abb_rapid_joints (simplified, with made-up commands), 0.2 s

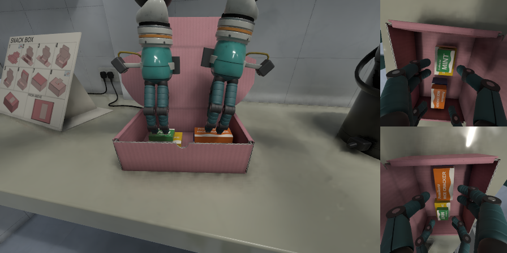R joints 104 42 -98 87 109 -63 -119, 491 -50 84, 1 15 -99, -100 1 -1, 53, tips 0 -36 145, 12 35 147, -12 35 147. L joints 103 37 -97 80 106 -72 -119, 499 63 75, -2 1 -100, 100 1 -2, 50, tips 0 35 146, 12 -33 146, -12 -33 146. Torso joints 489. Base. Head 0 27. Camera 200 0 215, 89 0 -46, 0 -100 0
T_ROB_R: MoveAbsJ [103.5,42.1,-97.8,87.1,108.9,-62.7,-119.2], v10, fine, tool0;
T_ROB_R: g_MoveTo 53.4;
T_ROB_R: Set_thumb [0.0,-35.7,145.4];
T_ROB_R: Set_index [11.5,34.8,146.7];
T_ROB_R: Set_middle [-11.5,34.8,146.7];
T_ROB_L: MoveAbsJ [102.9,36.9,-97.3,80.4,106.2,-72.3,-119.3], v10, fine, tool0;
T_ROB_L: g_MoveTo 50.2;
T_ROB_L: Set_thumb [0.0,34.5,145.7];
T_ROB_L: Set_index [11.5,-32.8,146.2];
T_ROB_L: Set_middle [-11.5,-32.7,146.3];
Set_torso [488.5];
Set_base [0.0,0.0,0.0];
Set_head [0.0,27.5];

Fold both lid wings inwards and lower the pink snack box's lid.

T_ROB_R: MoveAbsJ [106.7,43.7,-96.5,87.0,112.3,-66.4,-120.4], v300, fine, tool0;
T_ROB_R: g_MoveTo 53.2;
T_ROB_R: Set_thumb [0.0,-36.4,145.4];
T_ROB_R: Set_index [11.5,33.8,146.7];
T_ROB_R: Set_middle [-11.5,33.8,146.7];
T_ROB_L: MoveAbsJ [106.1,38.6,-96.1,80.5,109.1,-75.8,-120.5], v300, fine, tool0;
T_ROB_L: g_MoveTo 50.3;
T_ROB_L: Set_thumb [0.0,33.5,144.7];
T_ROB_L: Set_index [11.5,-33.1,146.2];
T_ROB_L: Set_middle [-11.5,-33.0,146.3];
Set_base [-0.1,-0.1,0.0];
